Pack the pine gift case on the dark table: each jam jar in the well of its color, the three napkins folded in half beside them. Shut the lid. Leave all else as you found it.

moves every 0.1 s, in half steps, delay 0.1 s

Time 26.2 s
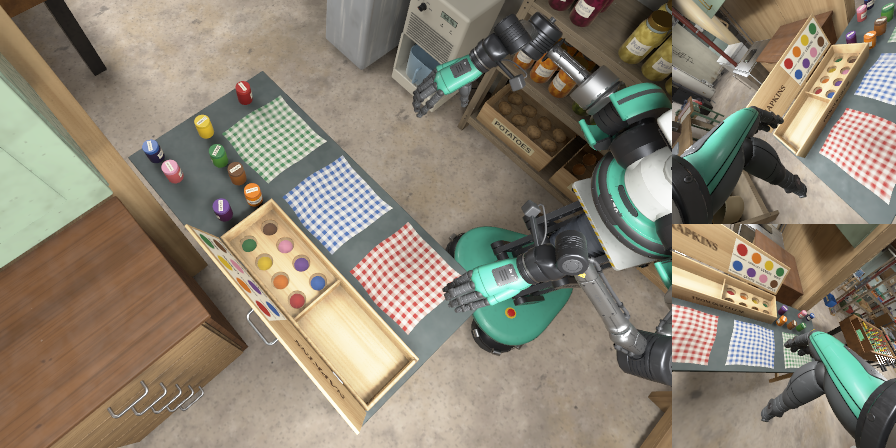C568 R569719416500600501404500473096t515488623i521606624m504606625r487607622l472604602e637718477 L580725307500600500596500527096t515512623i521394624m504394625r487393622l472396602e664719272

B513443559
B514439563
B516436566
B516434568
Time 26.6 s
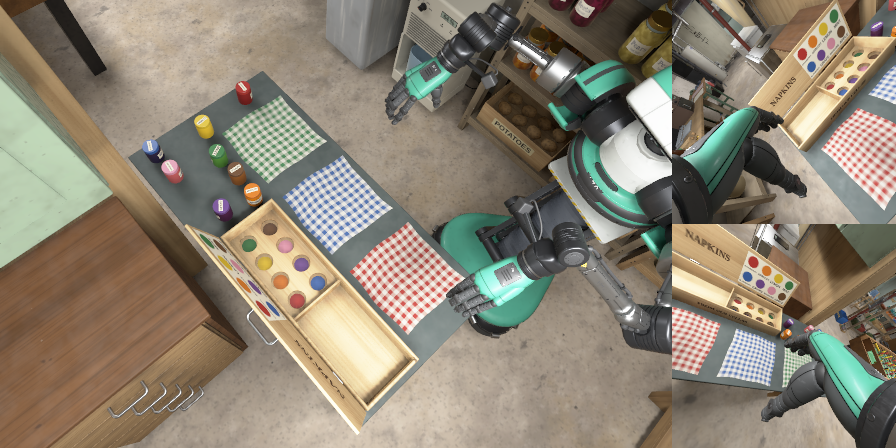C568 R554719412500600501409500459096t515488623i521606624m504606625r487607622l472604602e609718483 L581725306500600500591500541096t515512623i521394624m504394625r487393622l472396602e670719286

B516433569
B516433568
B516435566
B515438564
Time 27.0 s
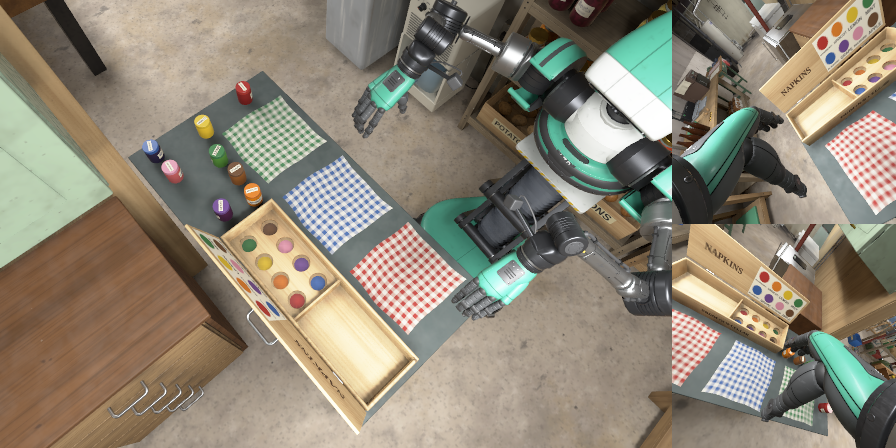C568 R532719403500600500421500439096t515488623i521606624m504606625r487607622l472604602e574718485 L582725306500600500580500560096t515512623i521394624m504394625r487393622l472396602e674719304

B514442560
B512447555
B510453548
B509460541
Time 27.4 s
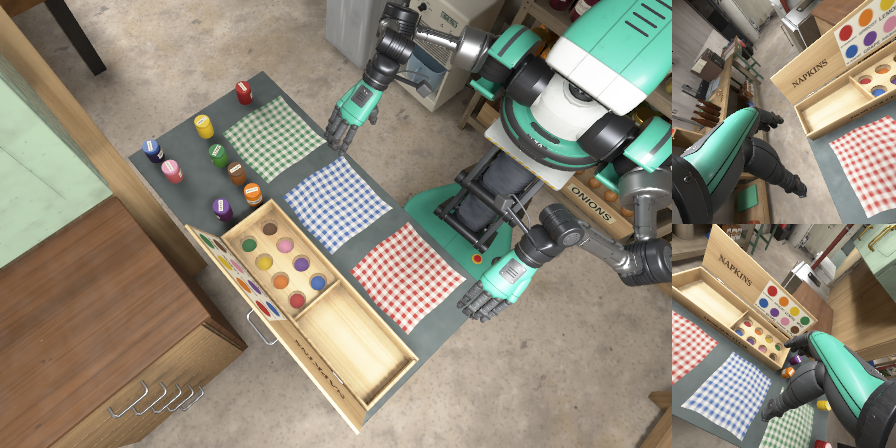C568 R517720393500600500433500426096t515488623i521606624m504606625r487607622l472604602e543718480 L583725306501600500568500574096t515512623i521394624m504394625r487393622l472396602e674719320

B507467533
B505476525
B503485516
B501493507
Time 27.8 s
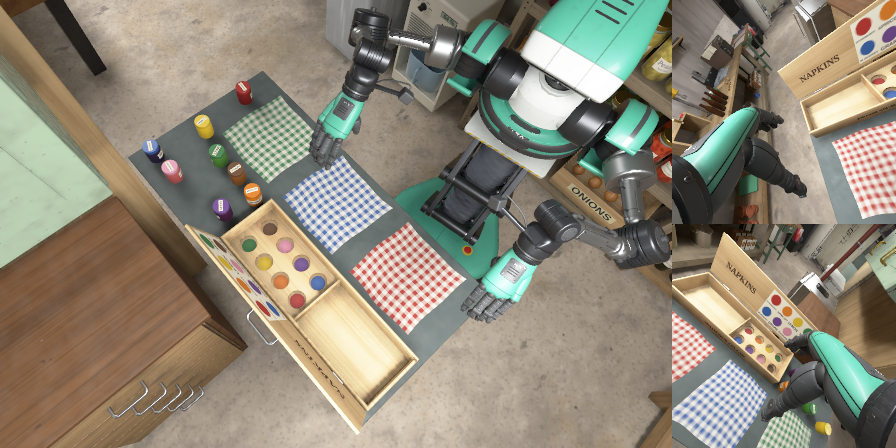C568 R508720385500600500441500419096t515488623i521606624m504606625r487607622l472604602e526718475 L584725306501600500560500580096t515512623i521394624m504394625r487393622l472396602e673719329

B500494502
B501487500
B503476500
B504465500
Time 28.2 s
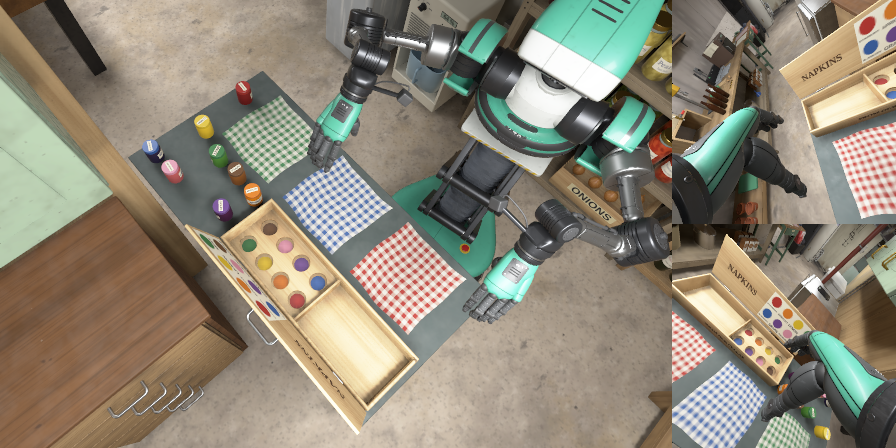C568 R508719384499600501442500419096t515488623i521606624m504606625r487607622l472604602e522718475 L584725306500600500559500581096t515512623i521394624m504394625r487393622l472396602e671719332

B504456500
B505449500
B506444500
B506441500
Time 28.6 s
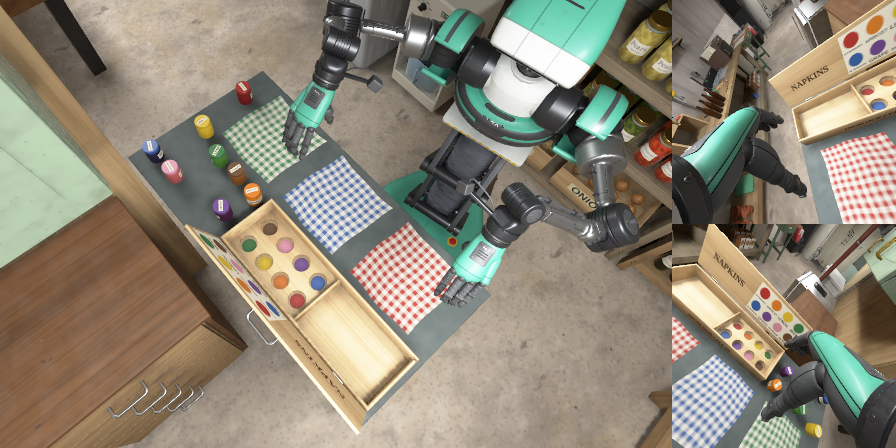C568 R491720394500600501442500419096t515488623i521606624m504606625r487607622l472604602e507718484 L567725315501600500559500581096t515512623i521394624m504394625r487393622l472396602e655719341

B506439500
B507439501
B507442501
B506446500
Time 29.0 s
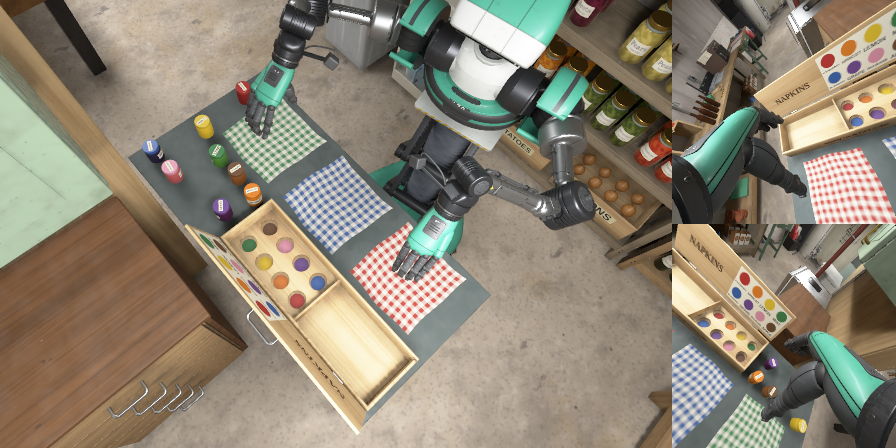C568 R469719407500600500442500419096t515488623i521606624m504606625r487607622l472604602e485718497 L545725328501600500559500581096t515512623i521394624m504394625r487393622l472396602e633719354

B504452500
B504459500
B503468500
B502478500
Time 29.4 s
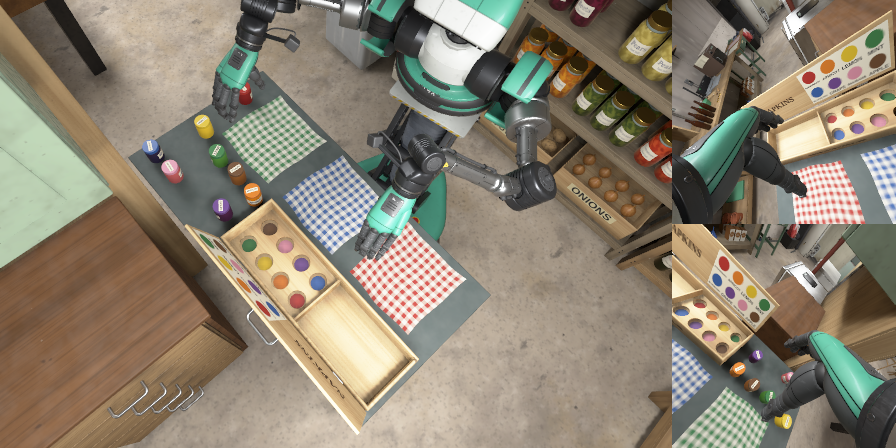C568 R452720416500600500442500419096t515488623i521606624m504606625r487607622l472604602e466718507 L528725338501600500558499581096t515512623i521394624m504394625r487393622l472396602e615719364

B501489500
hold
hold
hold
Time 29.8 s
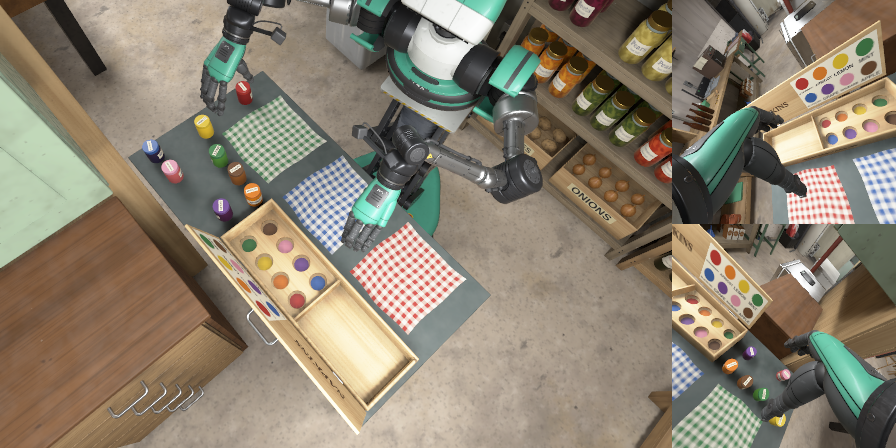C568 R445720420500600500442500419096t515488623i521606624m504606625r487607622l472604602e461718510 L521725342501600500559500581096t515512623i521394624m504394625r487393622l472396602e609719367

hold
hold
R498502502 L498500502
R500508498e498514496 L500510498e492520497
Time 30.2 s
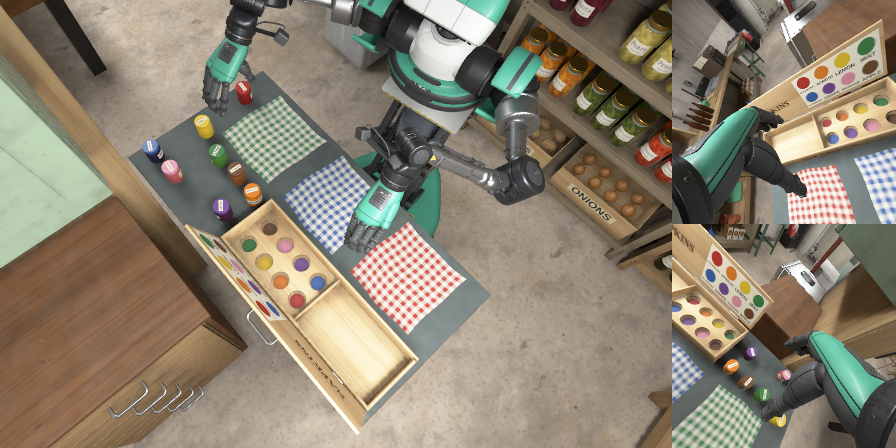C568 R446719420500600500442500419096t515488623i521606624m504606625r487607622l472604602e461718510 L522725341500600500558500581096t515512623i521394624m504394625r487393622l472396602e610719367

R502522496e495532492 L502524496e484544495
R500538496e493550488 L500540498e480562493
R496548498502500498500e493552491 L496548498500500498500e483566491
R496556500e490556493 L496556500502500498500e483572489
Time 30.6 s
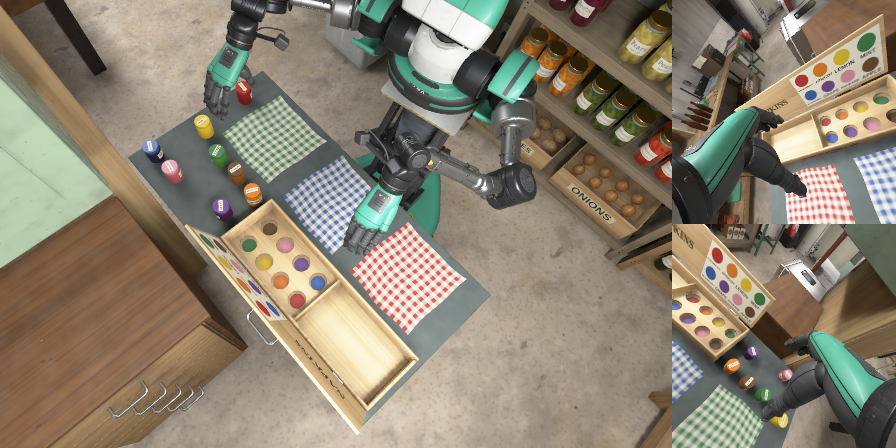C568 R446723420500600500442500419096t515488623i521606624m504606625r487607622l472604602e460724509 L522728341500600500558500581096t515512623i521394624m504394625r487393622l472396602e607727366

R498552500e491560491 L498552500e483572489
R500542500e491556491 L500544498e485564489
R502538500e491552491 L502540500e487558489
R502540500e491552491 L502540502e487558489
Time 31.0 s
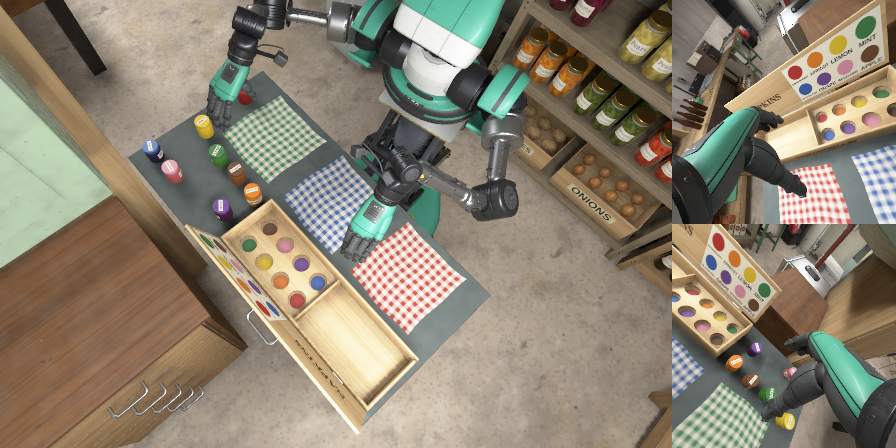C568 R445736419501600501442501419096t515488623i521606624m504606625r487607622l472604602e458736507 L521741341501600501558498581096t515512623i521394624m504394625r487393622l472396602e604742364

R500540500e491550489 L500538502e485554489
R500538500e491550489 L498538500e485554489
R500538500e491550489 L500538500e483556489
R502540500e491550491 L502540500e483558489
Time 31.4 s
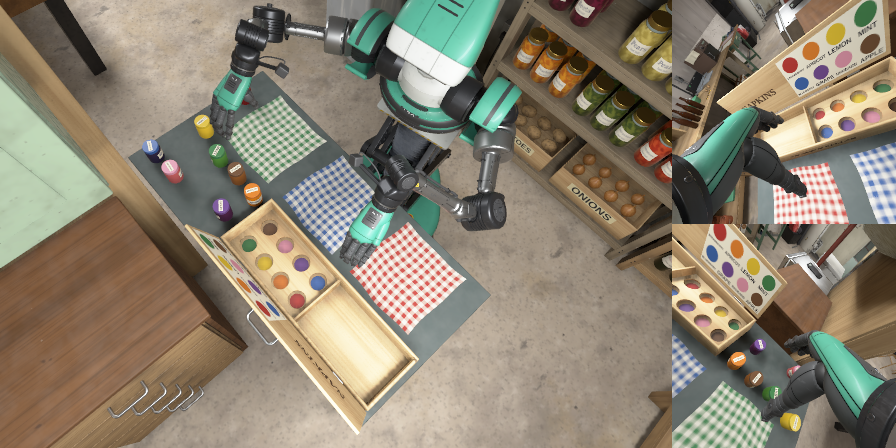C568 R445744419501600501442501419096t515488623i521606624m504606625r487607622l472604602e456747506 L521750341501600501558499581096t515512623i521394624m504394625r487393622l472396602e601754361

R502538502e491550489 L502538500e483556489
R502536502e491550489 L500536502e481554489
R502534502e489550487 L502534502e483552487
R502530502e489552483 L502530502e487544483
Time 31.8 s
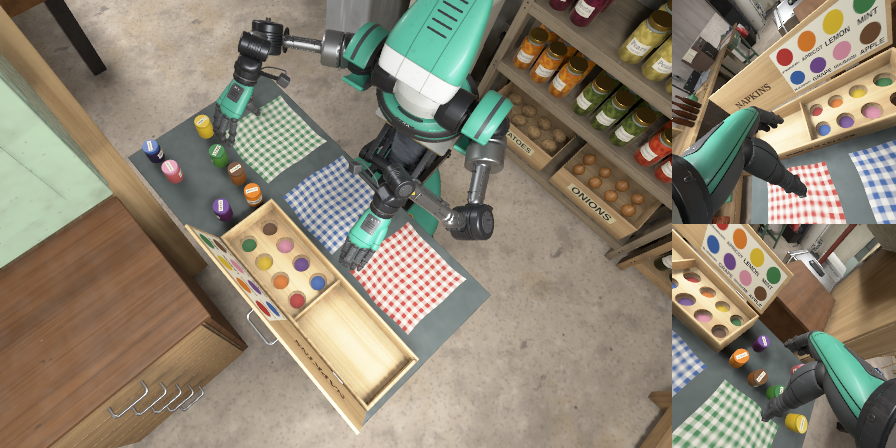C568 R445752419501600501442501419096t515488623i521606624m504606625r487607622l472604602e454758504 L521757341501600501558499581096t515512623i521394624m504394625r487393622l472396602e598767359

R502518504e487546479 L502518504498500500500e491528483
R504504504498500502500e493528486 L504504504e499510490
R504496504 L504494504
hold
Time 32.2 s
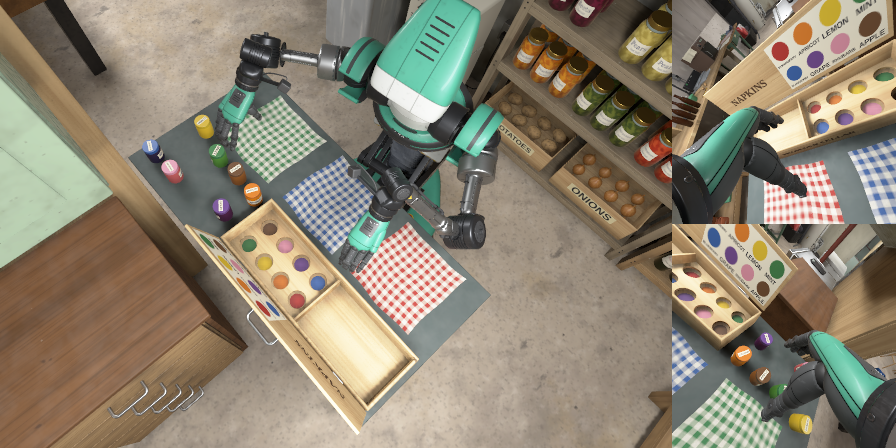C568 R445758420500600501442501419096t515488623i521606624m504606625r487607622l472604602e452767500 L521763341501600500558499581096t515512623i521394624m504394625r487393622l472396602e596773356

hold
hold
hold
B504501500
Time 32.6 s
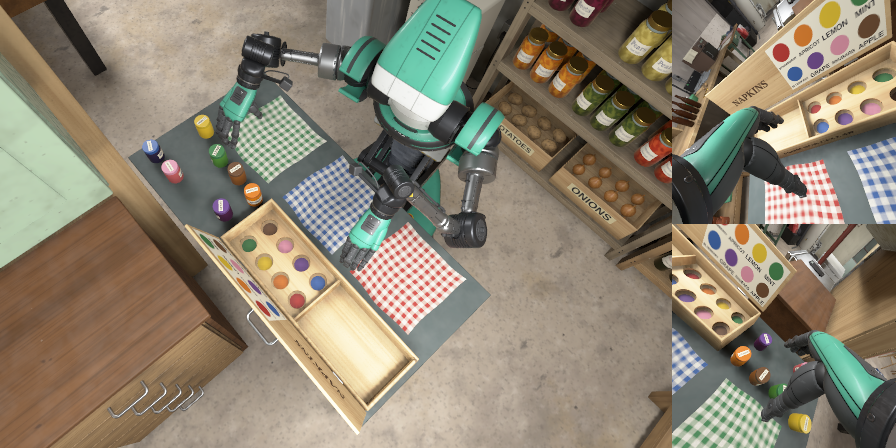C568 R446756420500600500442500419096t515488623i521606624m504606625r487607622l472604602e452767500 L522762342501600500558499581096t515512623i521394624m504394625r487393622l472396602e596773356

B511503500
B518505500
B523505500
B523505500
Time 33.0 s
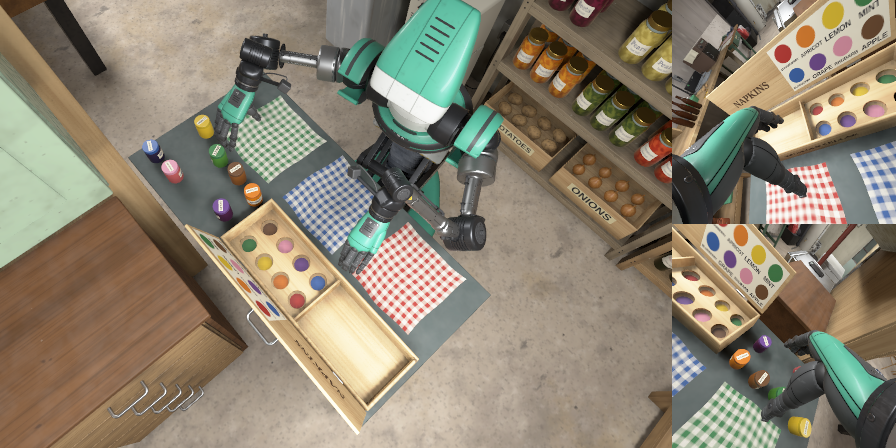C568 R445756418499600500442499419096t515488623i521606624m504606625r487607622l472604602e451767497 L521761340501600500558500581096t515512623i521394624m504394625r487393622l472396602e595773352

B517504500
B508502500
hold
hold
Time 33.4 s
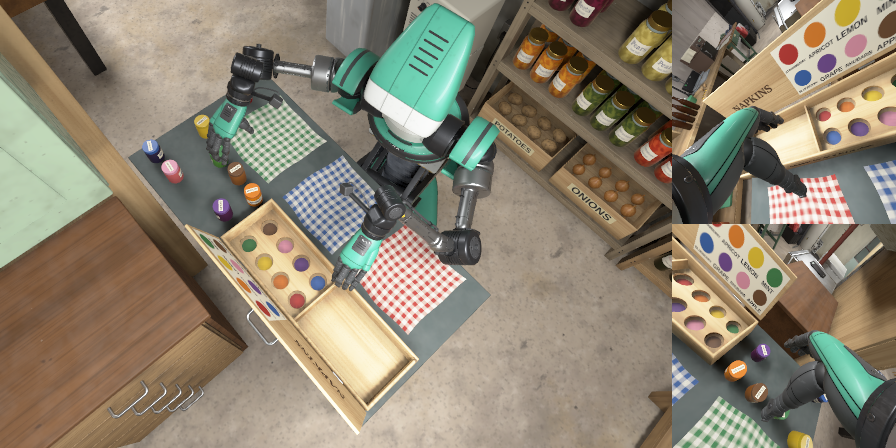C568 R441757408500600501442500419096t515488623i521606624m504606625r487607622l472604602e448767489 L517763330501600501558499581096t515512623i521394624m504394625r487393622l472396602e592773345

hold
hold
hold
hold
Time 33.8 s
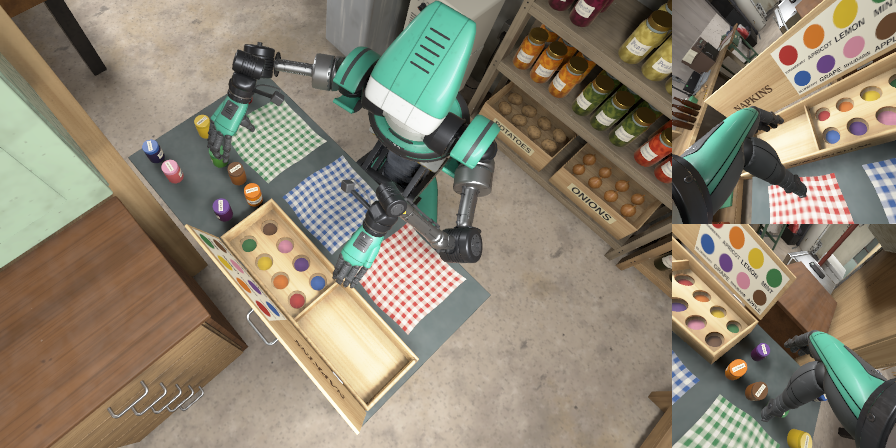C568 R441757410500600500442500419096t515488623i521606624m504606625r487607622l472604602e448767490 L517762331501600500558499581096t515512623i521394624m504394625r487393622l472396602e592773345

hold
hold
hold
R500500500 L500500500
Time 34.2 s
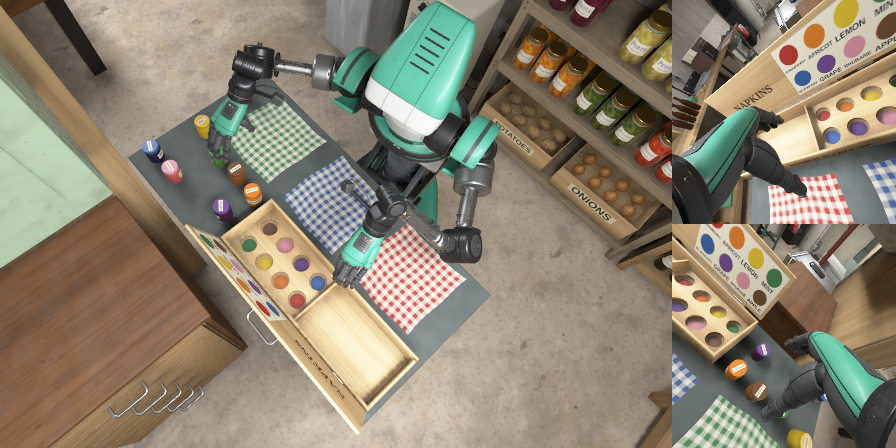C568 R441757409500600500442500419096t515488623i521606624m504606625r487607622l472604602e448767490 L517762331501600500558499581096t515512623i521394624m504394625r487393622l472396602e592773345

Rr500499500
Ri501500500m501500500r500482501l500495503
Ri502500500r501452490l503467506
Rm502500500r502437461l507440489
Ri502500500r502454449l507441461
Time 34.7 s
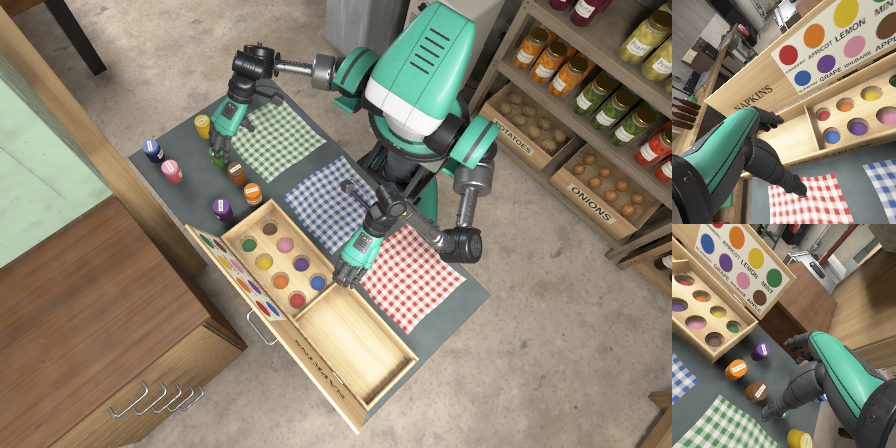C568 R441757409500600500442500419096t515488623i522605624m505606625r488573619l474585609e448767490 L517762331501600500558499581096t515512623i521394624m504394625r487393622l472396602e592773345

Rr502480458l502468454
Rr501497482l501493468
Rl501501490
Rt500502501i500495501m500498500r500500495l501500495 L502500500
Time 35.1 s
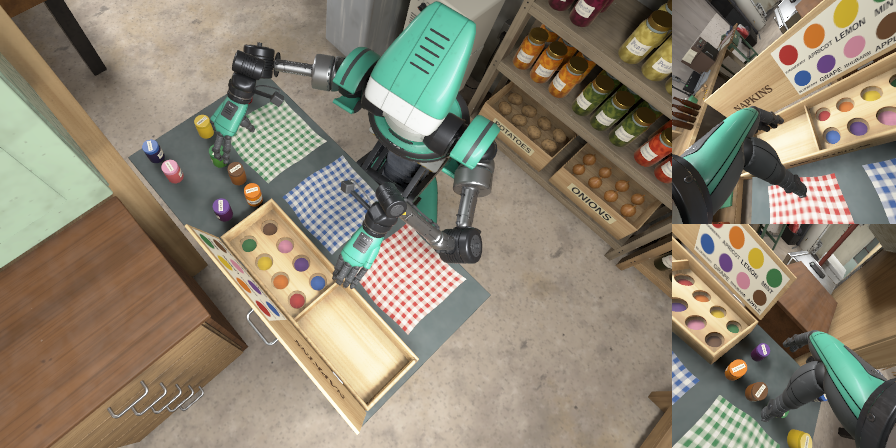C568 R441757409500600500442500419096t515488623i524605624m506606625r490540571l478539563e448767490 L517762331501600500558499581096t515512623i521394624m504394625r487393622l472396602e592773345

R502506498t500507501i500489501m500492500 L510502497498500502500
R502512494500502500500t500511501i500486501m500488500 L520506495e531502492
R505524490t500512501m500488500 L537512490494498504500e559500488
R507534484500504500500t500506500i500496500m500495500 L553516483492498505500e585498488
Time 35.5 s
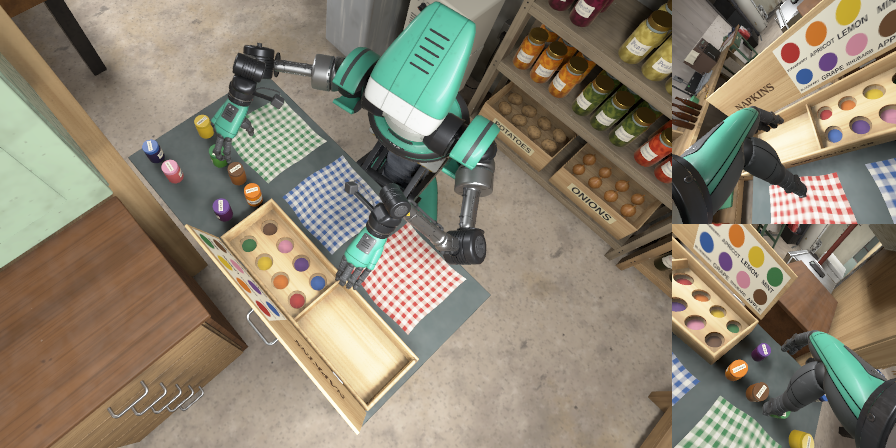C568 R441759409500600500441500419084t515496624i524593626m506597625r490540566l479539559e448768490 L520763330500600499558501581096t515512623i521394624m504394625r487393622l472396602e595773345

R507544480500504500500t500505500i500499500m500495500 L569522481489498507500e613498491
R507552478500506500500t500509501i500496500m500496500 L582526477489496509500e622510500
R508556476500506500500t500502500i500499500m500499500 L588530476487496509500e619524512
R510558475500506500500t500507500i500498500m500497500 L588528476487498509500
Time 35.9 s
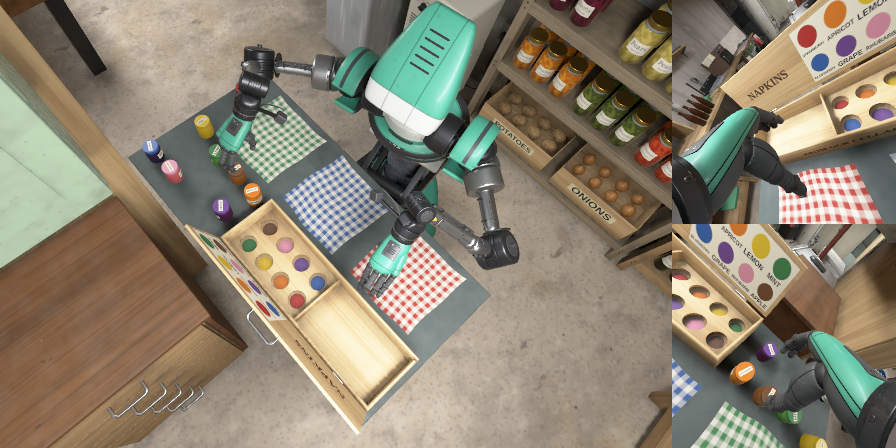C568 R443769404500600500438500421069t515505625i524589626m506591625r490540566l479539559e448770491 L535768326494599490556512582096t515512623i521394624m504394625r487393622l472396602e616774343

R510558475500506500500t500497500i500502500m501500500 L588528476487496509500
R508556476498506500500t500498500m500499500 L588530474487496509500
R507558478498506500500 L588530474487496509500
R507558482 L586528474487496509500
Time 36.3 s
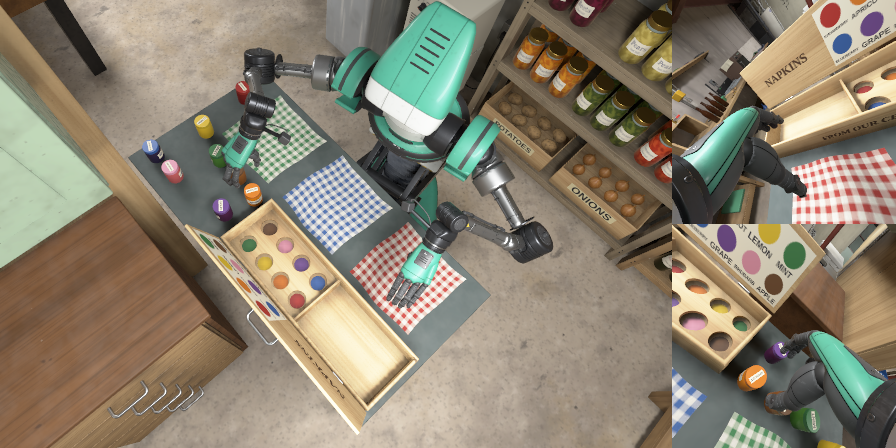C568 R445780400500600500436500424070t515505625i524590626m506590625r490540566l479539559e448774491 L551774321488597481553522582096t515512623i521394624m504394625r487393622l472396602e642778351

R505552488500502500500 L574524479489498507500
R500540494 L559518484491498507500
R500528498 L541510489494498506500
R500518500 L524506494496498504500
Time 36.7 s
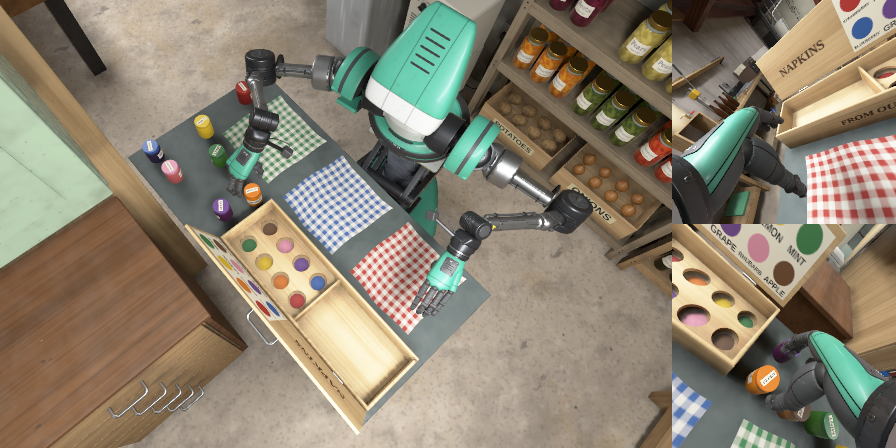C568 R446791397500600500434500425071t515504625i524590626m506590625r490540566l479539559e449777493 L568780315483595472550533580096t515512623i521394624m504394625r487393622l472396602e667766369

R500508500 L512504497
R500502500
hold
L500498500
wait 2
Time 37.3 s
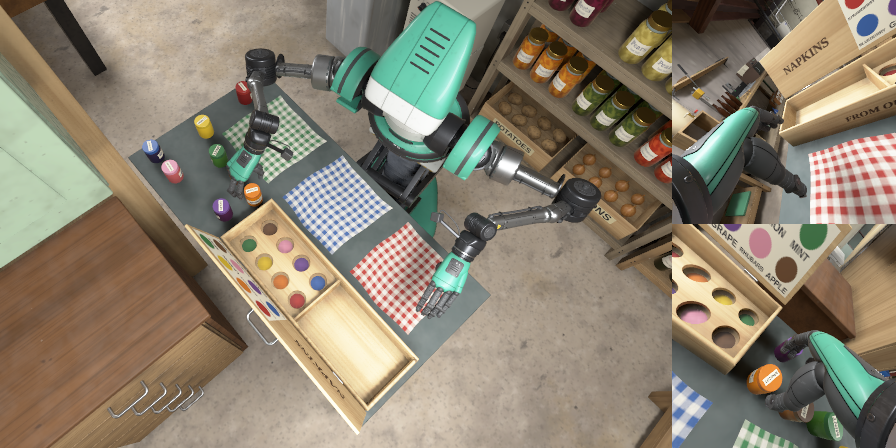C568 R446793397500600500434500425071t515504625i524590626m506590625r490540566l479539559e449777494 L570780315482594471549534580096t515512623i521394624m504394625r487393622l472396602e671761376

R500510502
R500522502
R500536502
R500544502
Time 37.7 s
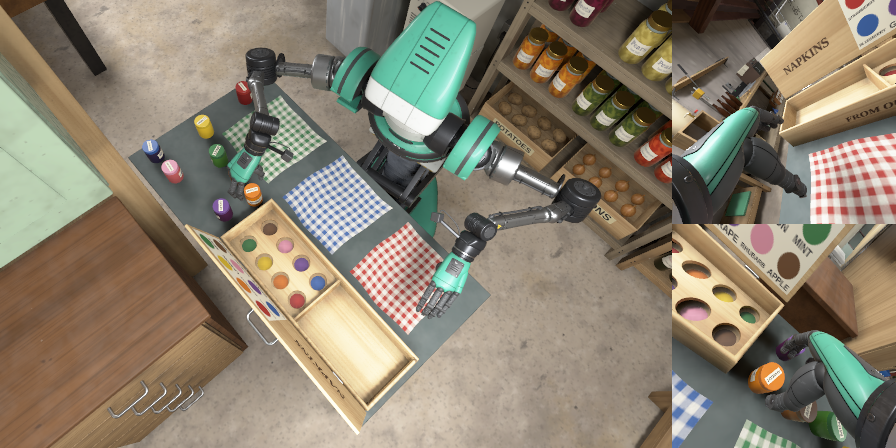C568 R446796397500600500434500425071t515504625i524590626m506590625r490540566l479539559e449778495 L570780315482594471549534580096t515512623i521394624m504394625r487393622l472396602e670761375

R500538502
R502522502
R502510502
R500502500
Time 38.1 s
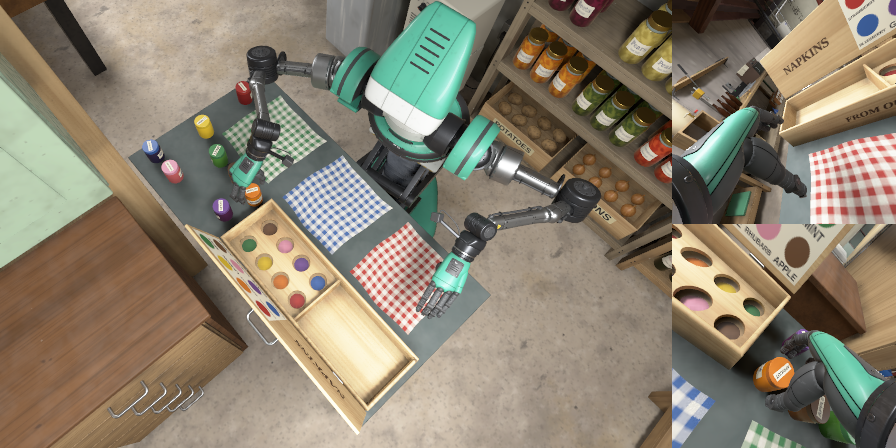C568 R446803397501600500434500425071t515504625i524590626m506590625r490540566l479539559e450779497 L570780315482594471549534580096t515512623i521394624m504394625r487393622l472396602e670761375

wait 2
Rt500501500i500498500m500497500
Rt500507500i500493500m500492500
Rt500510500i500489500m500488500
Rt500510500i500489500m500488500
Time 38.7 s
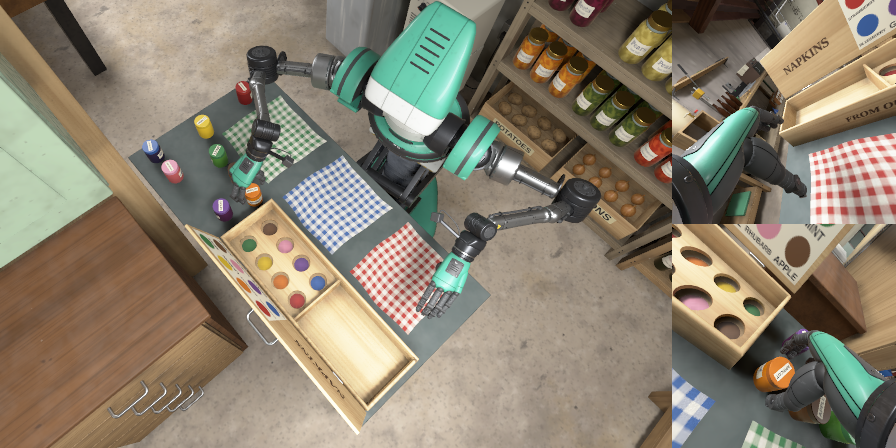C568 R446803397500600500434500425067t515505625i524588626m506587625r490540566l479539559e450779497 L570780315482594471549534580096t515512623i521394624m504394625r487393622l472396602e670761375

Rt500509500i500489500m500488500
Rt500509500i500490500m500495500
Rt500509500i500494500m500495500
Rt500501499i500498499m500498499
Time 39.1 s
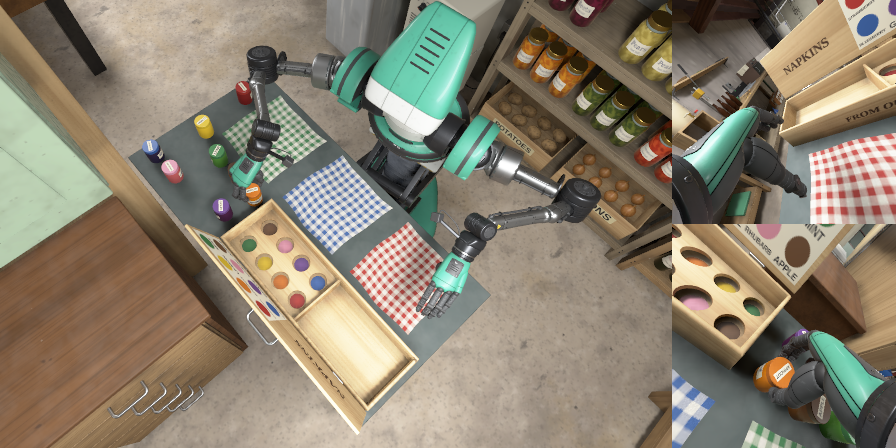C568 R446803397500600500434500425044t515515625i524575626m506574626r490540566l479539559e450779497 L570780315482594471549534580096t515512623i521394624m504394625r487393622l472396602e670761375

Rt501509498i499495499m500494498r500501498l500501499
Rt501517497i499491498m500490497r500500497l501500497
Rt502520496i499490498l501500497
Rt502521496i499488498m500489497r500500497l501500497
